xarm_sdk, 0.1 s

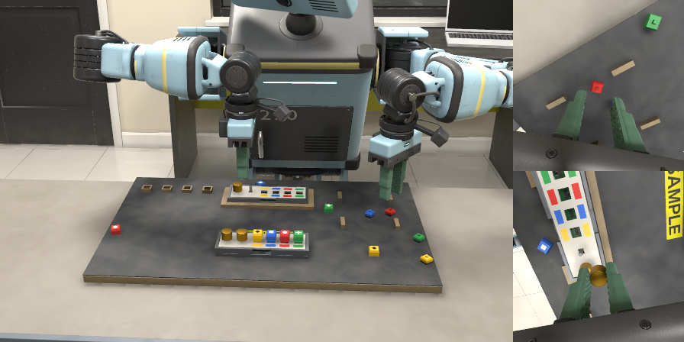R 425 -115 96, 0 0 -100, 100 0 0, 19. L 461 184 74, 0 -1 -100, 74 -67 1, 30. Base. Camera 1578 -5 644, -90 -6 -43, -6 100 -1
right.set_servo_cartesian([425.3, -114.7, 96.1, 179.8, 0.2, 89.8])
right.set_gripper_position(145)
left.set_servo_cartesian([461.1, 184.5, 73.8, 179.6, 0.2, 47.8])
left.set_gripper_position(232)
base.move(0.0, 0.0, 0.0)

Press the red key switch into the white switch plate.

right.set_servo_cartesian([406.1, -101.2, 92.1, 180.1, 0.0, 89.9])
right.set_gripper_position(76)
left.set_servo_cartesian([461.4, 186.8, 72.8, 179.8, -0.1, 47.7])
base.move(0.1, 0.1, 0.0)
